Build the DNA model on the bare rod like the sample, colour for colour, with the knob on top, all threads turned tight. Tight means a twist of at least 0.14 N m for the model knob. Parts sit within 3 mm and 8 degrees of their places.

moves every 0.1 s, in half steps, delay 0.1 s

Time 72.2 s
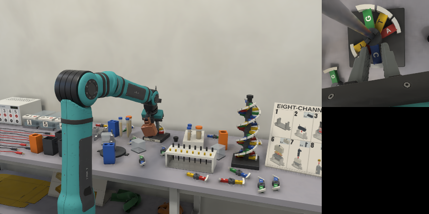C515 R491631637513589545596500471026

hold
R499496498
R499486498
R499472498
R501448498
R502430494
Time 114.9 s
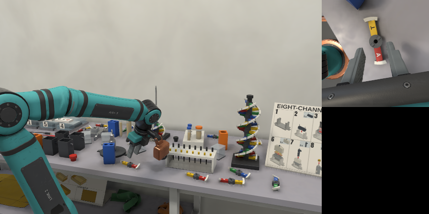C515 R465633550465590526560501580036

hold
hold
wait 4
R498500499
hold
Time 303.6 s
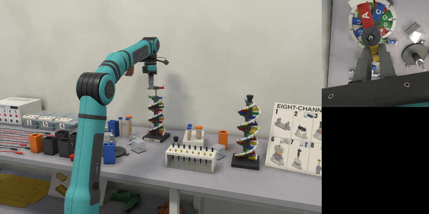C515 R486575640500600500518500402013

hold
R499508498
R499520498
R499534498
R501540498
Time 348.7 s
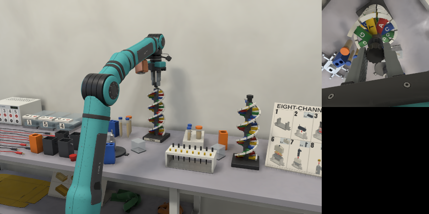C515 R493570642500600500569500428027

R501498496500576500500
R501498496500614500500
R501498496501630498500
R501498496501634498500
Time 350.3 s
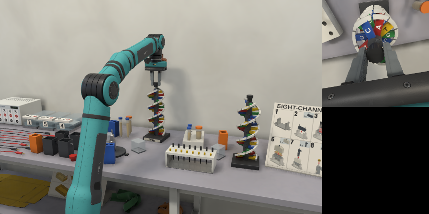C515 R493570642499600500409499542027

R502498494498632499500
R501498496501632498500
R501498496499634498500
R501498496498634499500
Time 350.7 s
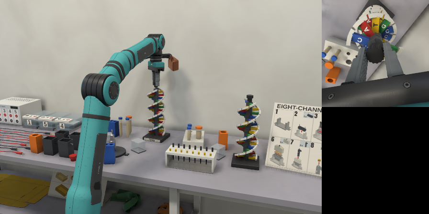C515 R493570642499600500467500595027

R501498496498634499500
R501498496500632500500
R501498496498632499500
R501498496500632500500
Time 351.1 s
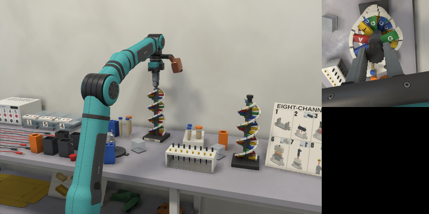C515 R493570642500600501555500583027

R501498496498632499500
R501498496500632500500
R501498496498612501500
R501498496500570500500
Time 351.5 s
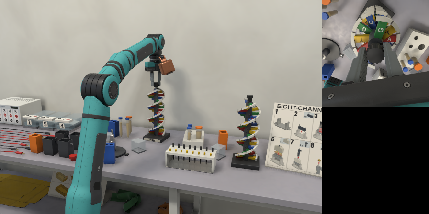C515 R493571642500600500596500528027

hold
hold
hold
R501498496500498500510
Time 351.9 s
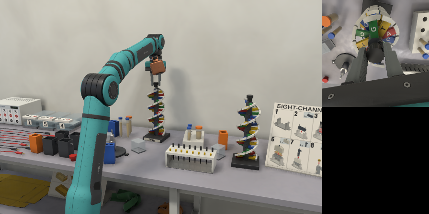C515 R493571642500600500600500497027

hold
R501498496500500500500
hold
R499496498500496500500
R499496498500460500500
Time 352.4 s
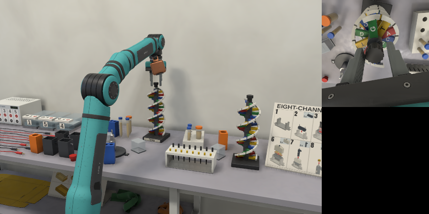C515 R493571641500600500600500497037

R499496498500416500500
R501498496500382500500
R501498496500370500500
R501498496500368500500
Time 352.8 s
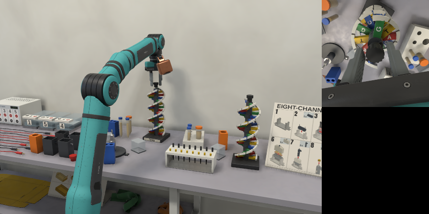C515 R493571642500600500593500536037

R499498498500366500500
R499498498500368500500
R499496498502368501500
R501496496502368501500
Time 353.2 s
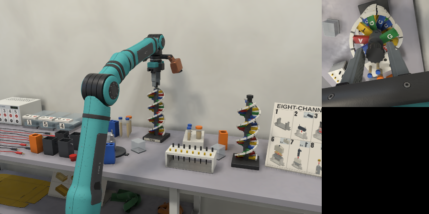C515 R493571642500600499529501596037

R501496496502368501500
R501498496500368500500
R499498498500368500500
R499498498502368501500
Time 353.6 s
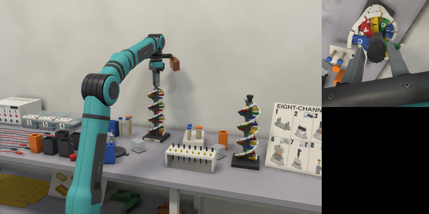C515 R493571641500600499451500587037

R499498498502368501500
R501496496502368501500
R501496498500368500500
R501496498500368500500
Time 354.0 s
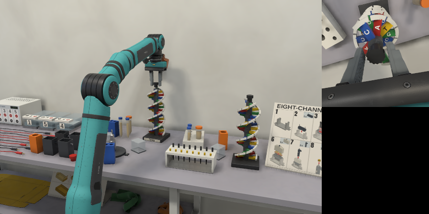C515 R493571641500600500406500534037

R501498498500368500500
R501498496499368502500
R501498496499368502500
R501498498499370502500
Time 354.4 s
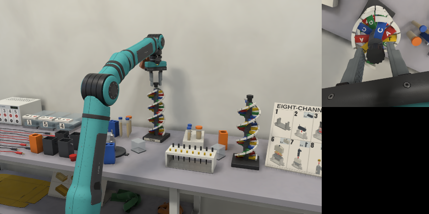C515 R493571642500600500410500456037

R499498498500368500500
R499496498500368500500
R499496496500368500500
R501496496499368502500
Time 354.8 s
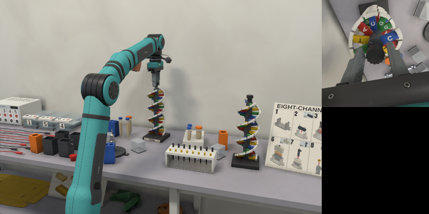C515 R493571642500600500470500405037

R501498498499368502500
R501498498500368500500
R501498498500396500500
R499498496500440500500
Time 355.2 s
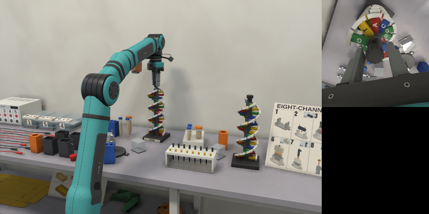C515 R493571642500600500548500412037

hold
hold
hold
R501496498500500500487
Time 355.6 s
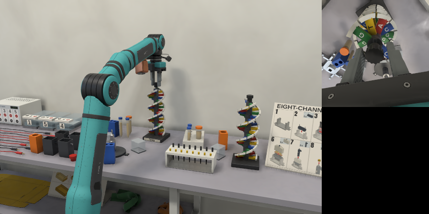C515 R493571641500600500569500428037

hold
hold
hold
R501498496500512500500
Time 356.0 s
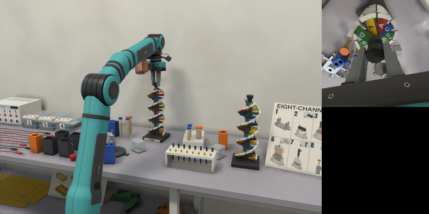C515 R493571642500600500569500428027

R501498496500550500500
R501498496500592500500
R501498496500622500500
R501498496501632498500
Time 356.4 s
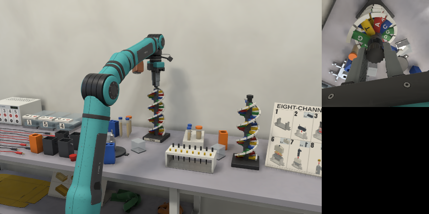C515 R492571642500600500533500406027

R501498496501634498500
R501498496501634498500
R501498496500634500500
R502498494500634500500
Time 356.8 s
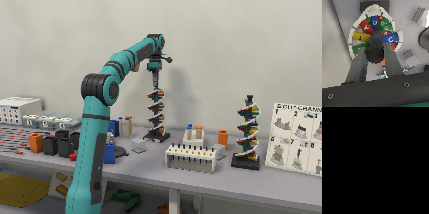C515 R492571642500600500454500411027

R502498494500634500500
R502498494501634498500
R502498494501634498500
R502498494501634498500
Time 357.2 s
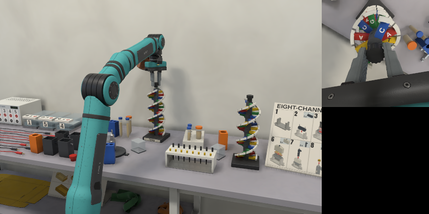C515 R493571642500600500404500472027

R502498494500634500500
R502498494500632500500
R502498494500632500500
R502498494499634498500
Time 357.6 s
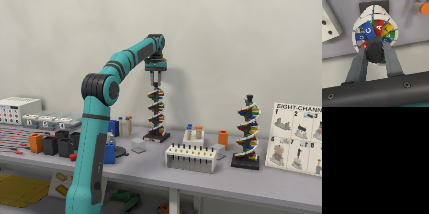C515 R493571642499600500413499549027

R502498494498634499500
R502498494498634499500
R502498494500634500500
R501498496499634498500
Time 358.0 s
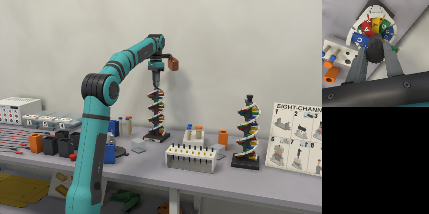C515 R493571642499600500475500597027

R501498496498634499500
R501498496498632499500
R501498496500632500500
R501498496498632499500
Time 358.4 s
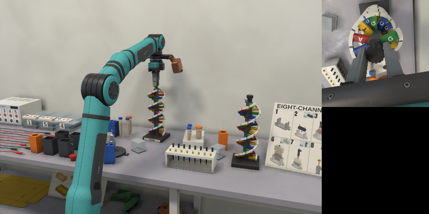C515 R493571642500600500544500590027

R501498496498632499500
R501498496498632499500
R501498496500630500500
R501498496500596500500
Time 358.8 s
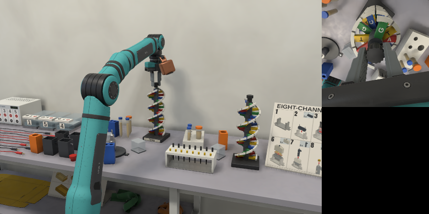C515 R493571642500600500595500530027

R501498496500552500500
hold
hold
hold
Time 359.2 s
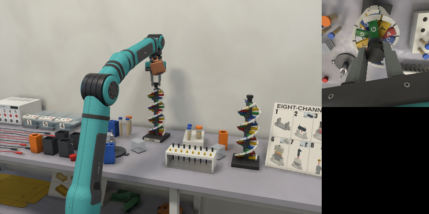C515 R493571642500600500600500497027

R501498496500500500510
hold
hold
hold
R499496498500482500500
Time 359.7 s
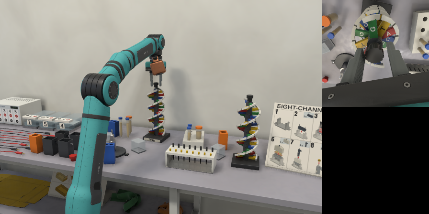C515 R493571641500600500600500497037

R501496498500442500500
R501496498500400500500
R501498498500374500500
R499498496500368500500
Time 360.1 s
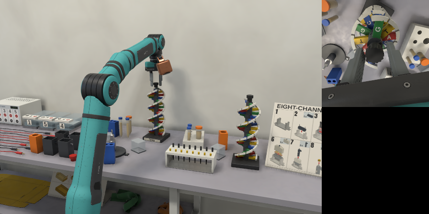C515 R493571642500600500590500544037

R499498496500368500500
R499496496500368500500
R501496498500368500500
R501498498502368501500
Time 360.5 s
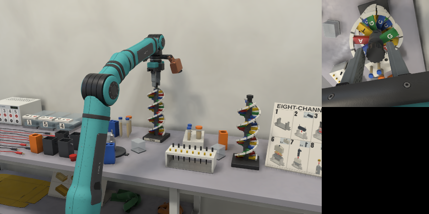C515 R493571641500600499531501595037

R499498498502368501500
R499498496502368501500
R499496496500368500500
R501498496500368500500
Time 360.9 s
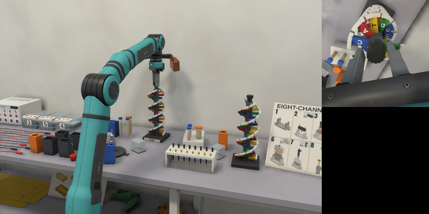C515 R493571641500600500452500588037

R501498498502368501500
R501498498502368501500
R499496498502368501500
R501496498500368500500
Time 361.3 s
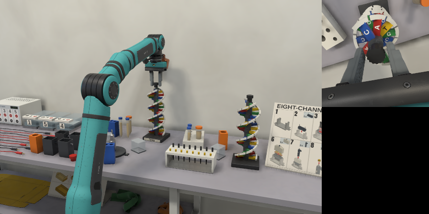C515 R493571641500600500407500536037

R501496498500368500500
R501498496500370500500
R499498496499370502500
R499498496499368502500
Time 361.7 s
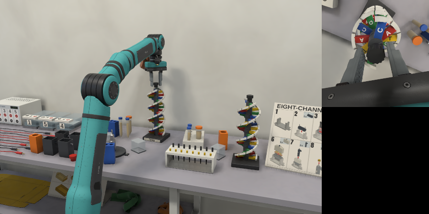C515 R493571642501600500409500458037

R501496498499368502500
R501498498500368500500
R501496498500368500500
R499498496500368500500
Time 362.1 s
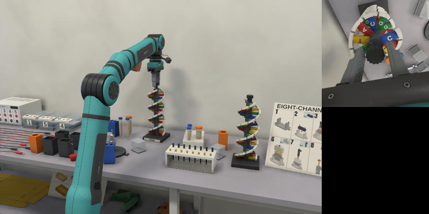C515 R493571642500600500467500405037

R501496498499368502500
R501498498500368500500
R501498498500376500500
R499498496500414500500
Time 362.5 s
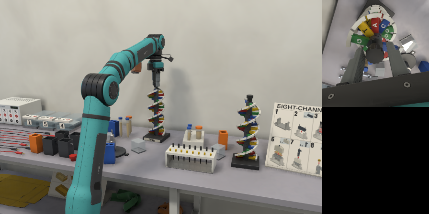C515 R493571642500600500554500416037

R499496496500456500500
hold
hold
hold
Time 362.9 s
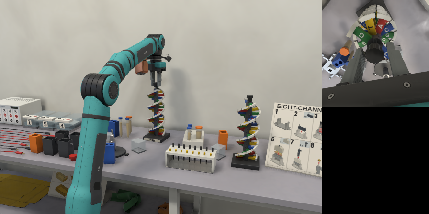C515 R493571641500600500569500428037

R501498498500502500488
hold
R501498498500500500500
hold
R501498496500508500500
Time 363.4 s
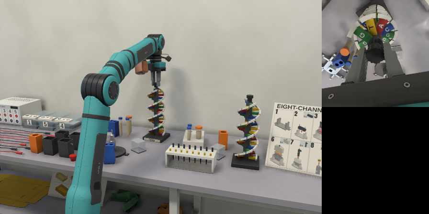C515 R493571642500600500569500428027

R501498496500544500500
R501498496500588500500
R501498496500620500500
R501498496500632500500
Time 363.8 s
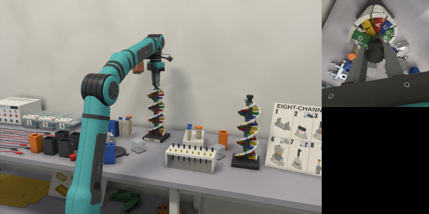C515 R493571642500600500544500410027

R501498496500634500500
R501498496500634500500
R501498496500634500500
R502498494500634500500
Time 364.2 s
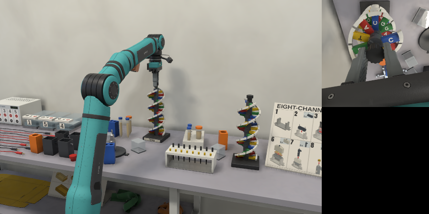C515 R493571642500600500465500406027

R502498494500634500500
R502498494500634500500
R502498494500634500500
R502498494500634500500
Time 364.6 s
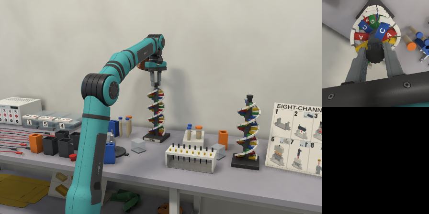C515 R493571642499600500408500460027

R502498494501632498500
R502498494499632498500
R502498494498632499500
R501498496500634500500
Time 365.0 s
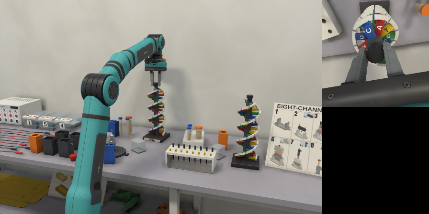C515 R493571642500600500408500538027

R501498496500634500500
R501498496501634498500
R501498496498634499500
R501498496498632499500
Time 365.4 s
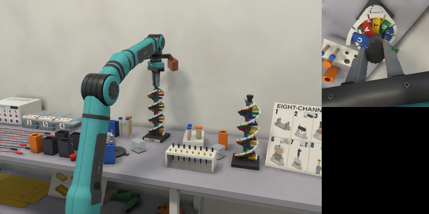C515 R493571642500600500464499593027

R501498496498632499500
R501498496498632499500
R501498496498632499500
R501498496500632500500
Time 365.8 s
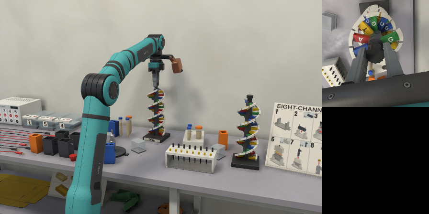C515 R493571642499600500552500586027

R501498496498632499500
R501498496498632499500
R501498496498630499500
R501498496500600500500
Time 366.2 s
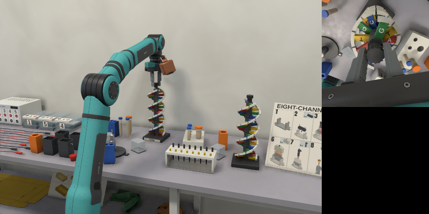C515 R493571642500600500597500522027

R501498496500556500500
hold
hold
R501498496500500500500
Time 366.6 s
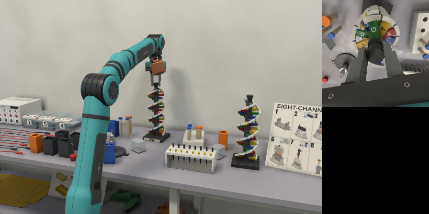C515 R493571642500600500600500497027

hold
hold
R501498496500500500510
hold
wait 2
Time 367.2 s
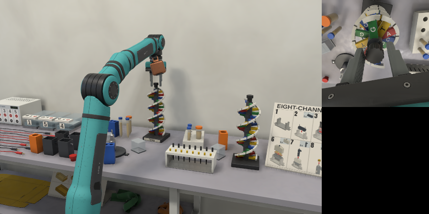C515 R493571641500600500600500497037

R499496498500498500500
R499496498500466500500
R501496498500424500500
R501498496500386500500
R501498496500372500500
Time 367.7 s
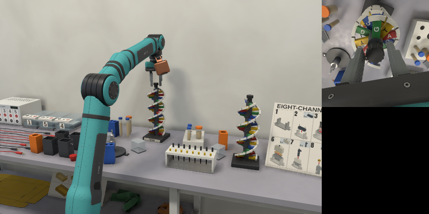C515 R493571642500600500595500533037

R499498496500368500500
R499496498500368500500
R499498498502368501500
R501498498502368501500
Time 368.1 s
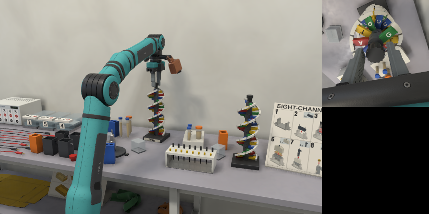C515 R493571642500600499551501586037

R501498496502368501500
R501496496501368498500
R499496498500368500500
R499496498502368501500
